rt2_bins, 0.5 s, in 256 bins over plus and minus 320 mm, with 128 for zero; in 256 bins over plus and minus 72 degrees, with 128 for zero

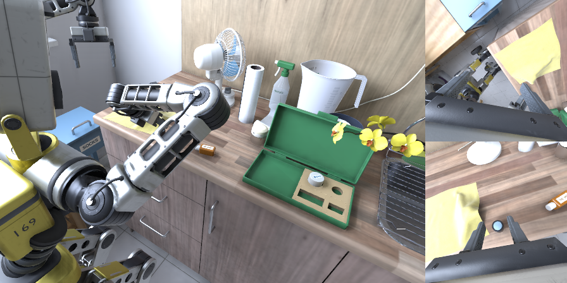R 406 -56 71, 67 -6 -74, -9 -100 0, 47. L 403 223 211, -19 -18 -97, 71 -71 0, 110. Base. Camera -138 -557 573, 69 36 -62, 51 -86 7

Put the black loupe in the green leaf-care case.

0 129 128 113 128 128 128 144 128 128 128 128 128 128 0 128 128 128
